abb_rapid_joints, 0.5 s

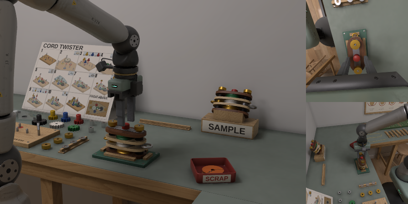R joints 10 1 -10 117 0 62 73, 401 -125 113, 0 0 -100, 100 -4 0, 41. Torso joints 362. Camera -512 -651 435, 87 42 -25, 44 -90 1
MoveAbsJ [9.6,1.2,-9.7,116.6,0.4,62.2,73.0], vmax, fine, tool0;
g_MoveTo 40.5;
Set_torso [361.6];

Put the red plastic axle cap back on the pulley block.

MoveAbsJ [9.4,-2.4,-9.4,106.7,-0.3,75.6,73.8], vmax, fine, tool0;
g_MoveTo 102.0;
